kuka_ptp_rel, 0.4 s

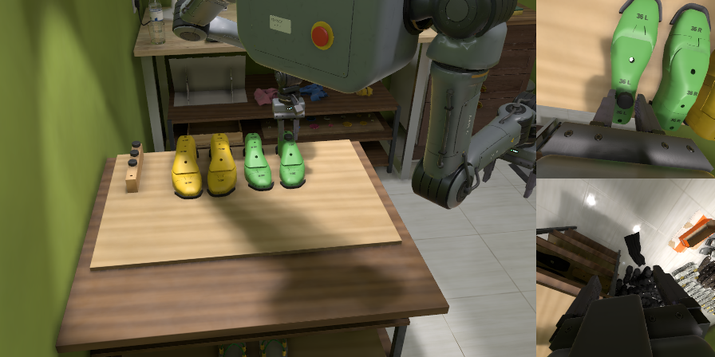R joints -1 0 4 101 1 -100 -5, 424 -277 162, 0 0 -100, 0 -100 0, 94. L joints 10 59 -42 100 -65 -35 155, 318 369 106, 0 0 -100, -76 65 0, 35. Torso joints 638. Base. Camera -768 -568 892, 61 57 -55, 68 -73 -1

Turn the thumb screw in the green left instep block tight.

L: PTP_REL {A1 0.57, A2 0.26, A3 -0.90, A4 0.16, A5 0.21, A6 0.18, A7 1.88}
